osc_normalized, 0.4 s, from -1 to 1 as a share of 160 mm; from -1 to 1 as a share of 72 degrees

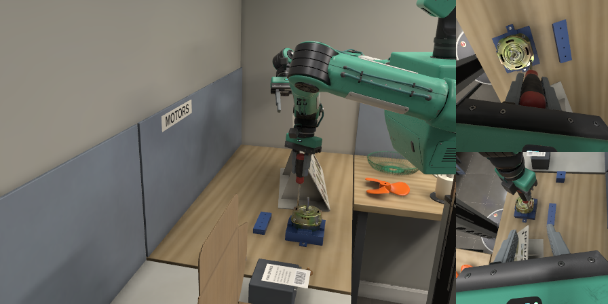R 434 -315 1214, 0 67 -74, 100 0 0, 50. L 412 -123 1049, 6 5 -100, 73 -69 1, 29. Base. Camera 660 1187 1563, -1 -95 -32, -100 1 0

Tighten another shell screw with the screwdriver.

[0.000, 0.000, 0.000, 0.000, 0.000, 0.000, 0.09, 0.001, -0.008, -0.001, 0.007, 0.008, -0.709, 0.99, 0.000, 0.000, 0.000]
